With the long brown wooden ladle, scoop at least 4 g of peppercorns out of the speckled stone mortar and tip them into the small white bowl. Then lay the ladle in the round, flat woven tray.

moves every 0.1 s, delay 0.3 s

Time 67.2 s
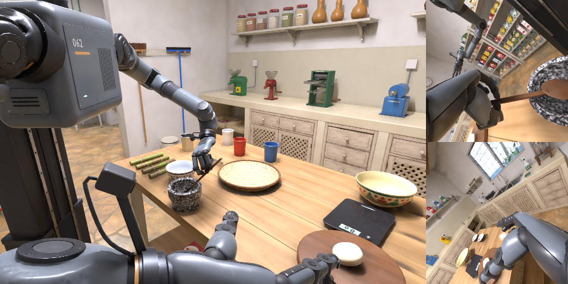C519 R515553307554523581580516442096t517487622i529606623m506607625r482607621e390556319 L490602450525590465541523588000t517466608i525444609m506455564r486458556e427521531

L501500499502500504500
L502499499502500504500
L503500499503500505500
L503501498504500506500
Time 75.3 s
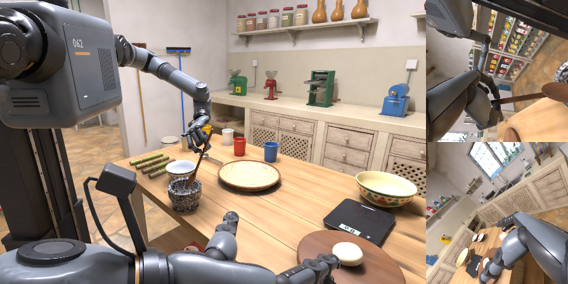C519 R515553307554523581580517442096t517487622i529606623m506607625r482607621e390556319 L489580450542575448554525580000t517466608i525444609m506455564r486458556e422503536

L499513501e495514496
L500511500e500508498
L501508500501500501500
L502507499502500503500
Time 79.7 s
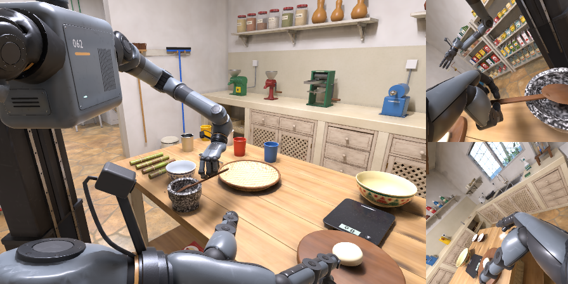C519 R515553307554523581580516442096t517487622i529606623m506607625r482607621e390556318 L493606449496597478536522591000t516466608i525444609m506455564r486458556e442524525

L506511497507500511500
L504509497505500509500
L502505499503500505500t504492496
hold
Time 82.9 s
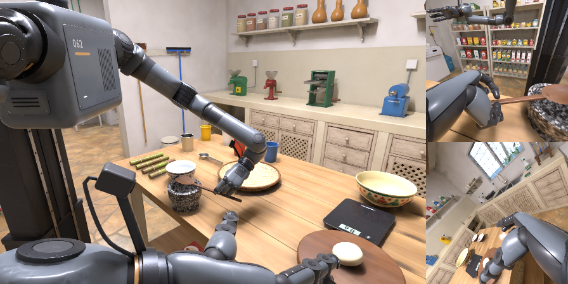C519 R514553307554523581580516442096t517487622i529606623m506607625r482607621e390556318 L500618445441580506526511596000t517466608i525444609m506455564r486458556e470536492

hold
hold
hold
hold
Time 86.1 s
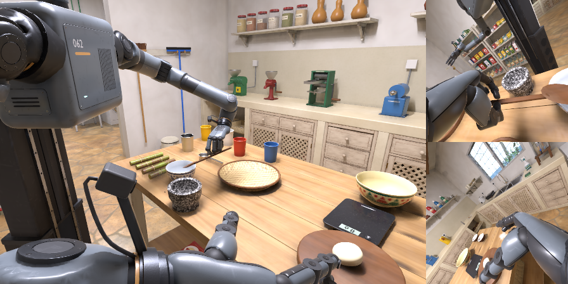C519 R515553307554523581580517442096t517487622i529606623m506607625r482607621e390556318 L497599492494597477537524590000t517466608i525444609m506455564r486458556e438512531

L504481498
L513486493499500500500
L515491491500500502500
L512496493501500502500
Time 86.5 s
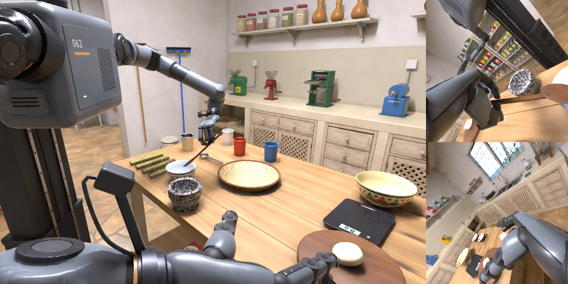C519 R514553307554523581580516442096t517487622i529606623m506607625r482607621e390556318 L492589495514593466542526587000t518466608i525444609m506455564r486458556e428499535

L506498496
L501499499500500501500
Le501498500
Lt501492497
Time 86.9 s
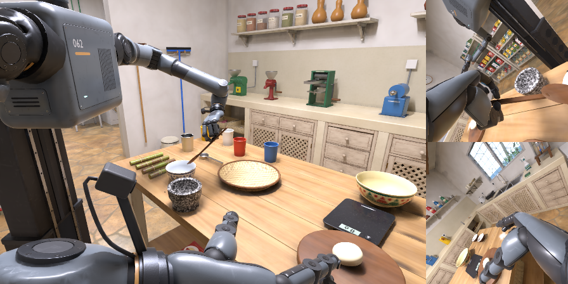C519 R515553307554523581580517442096t517487622i529606623m506607625r482607621e390556318 L497585492513593466542526587000t518466608i525444609m506455564r486458556e430500535

hold
L502499500500501500500
L506499497501504501500
L511500493502508502500
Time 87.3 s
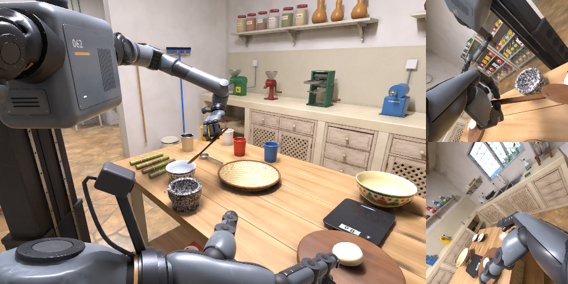C519 R514553307554523581580516442096t517487622i529606623m506607625r482607621e390556318 L497584492512593466541527587000t517466608i525444609m506455564r486458556e431500535

L517501488503513503500
L521501485504516504500
L522502483505518505500
L520503483505518504500
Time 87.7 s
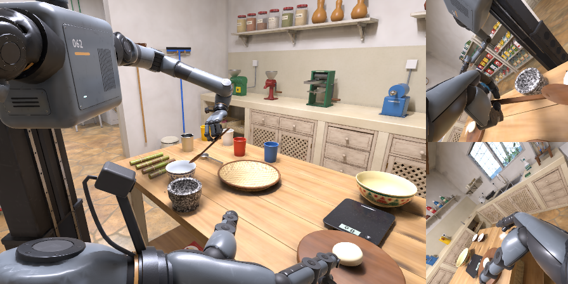C519 R514553307554523581580516442096t517487622i529606623m506607625r482607621e390556318 L500584490509594466546526585000t517466608i525444609m506455564r486458556e434504534

L517504484505518503500
L514505486506518503500e535511474
L512506487506519503500e533508473
L511507488506518503500e529506473
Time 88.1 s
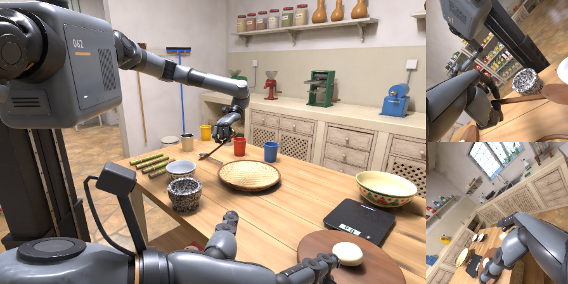C519 R515553307554523581580517442096t517487622i529606623m506607625r482607621e390556318 L508585484495596471565525572000t517466608i525444609m506455564r486458556e449514526

L510508489506518502500
L509509491506518501500e524502474
L506510492506518501500e524496476
L505510493507518500500e523491477
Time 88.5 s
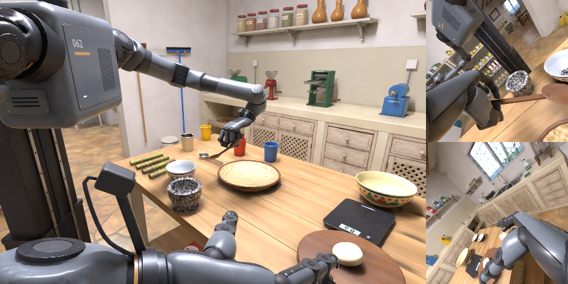C519 R514553307554523581580516442096t517487622i529606623m506607625r482607621e390556319 L513588479483597482581524553000t517466608i525444609m506455564r486458556e463519515

L504511496507518500500e520490478
L503512498507519500500e517494478
L502512499506518499500e513496482
L502513501506518499500e510497483
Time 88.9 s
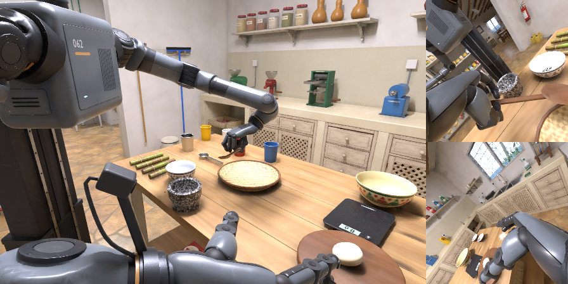C519 R515553307554523581580516442096t517487622i529606623m506607625r482607621e390556318 L517592476478598495592522532000t517466608i525444609m506455564r486458556e474518504

L502514504506518498500
L501514505506518498500
L501514508506518498500
L501515510506519497500
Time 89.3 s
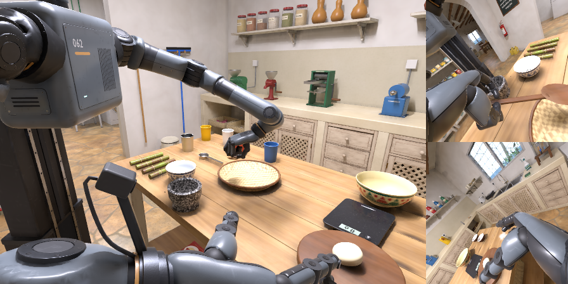C519 R515553307554523581580516442096t517487622i529606623m506607625r482607621e390556319 L518598476479597510598520507000t517466608i525444609m506455564r486458556e480516495

L501516513506519496500
L502517515505518496500
L503518517505518496500
L503519519505518496500
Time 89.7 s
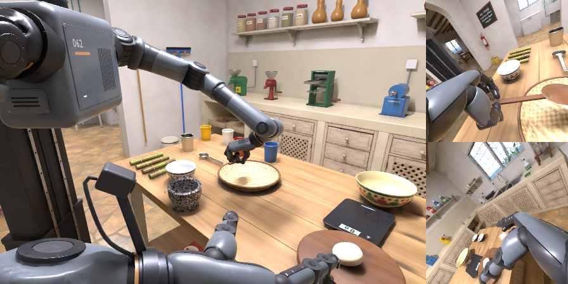C519 R515553307554523581580516442096t517487622i529606623m506607625r482607621e390556318 L519604480487596523597518482000t517466608i525444609m506455564r486458556e481518492

L504520523505518496500
L505522526504518495500
L507527528503517495500e495506504
L507532530503515495500e495511499
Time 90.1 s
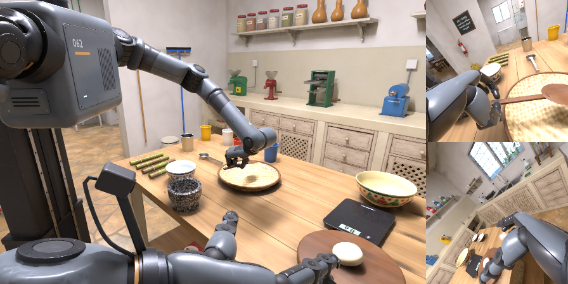C519 R514553307554523581580516442096t517487622i529606623m506607625r482607621e390556318 L520612487500595532589515457000t517466608i525444609m506455564r486458556e479520493

L505532522502509497500
L502530513
L500521506
L499512502
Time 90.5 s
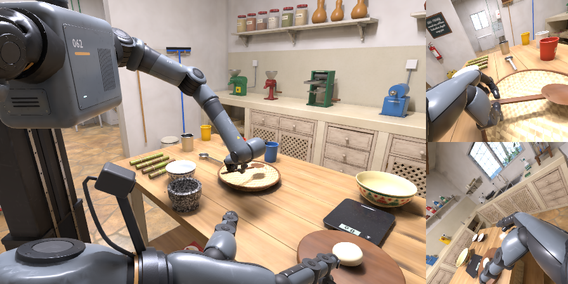C519 R514553307554523581580516442096t517487622i529606623m506607625r482607621e390556318 L524623499514592536577513437000t517466608i525444609m506455564r486458556e477524493

L499505501500500499500
hold
hold
hold
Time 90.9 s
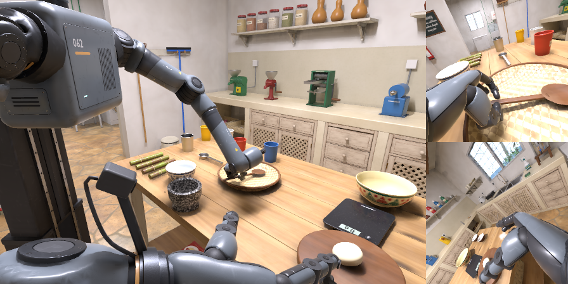C519 R515553307554523581580517442096t517487622i529606623m506607625r482607621e390556319 L524633503515592536575513435000t517466608i525444609m506455564r486458556e476531488

Lt502494497i500506496
Lt501498499i500502499
Lt500501500i500499500
Lt500502500
